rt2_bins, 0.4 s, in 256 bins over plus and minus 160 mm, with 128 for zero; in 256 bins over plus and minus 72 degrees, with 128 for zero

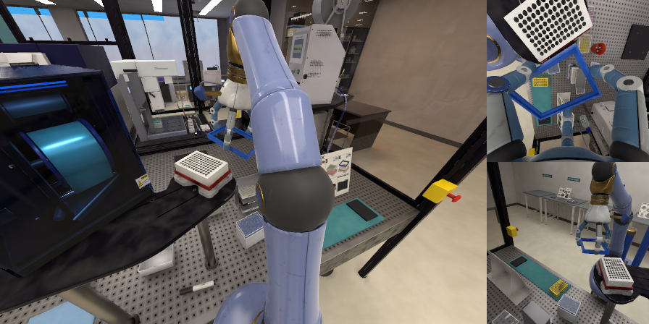R 440 -12 566, 19 14 -97, 89 -45 11, 94, tips 0 -61 146, 41 21 146, -50 28 146. Base. Camera 22 119 765, 76 -32 -56, -38 -92 0

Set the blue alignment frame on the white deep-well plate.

0 128 128 128 128 128 128 114 128 128 128 128 128 128 128 128 128 127 153 128
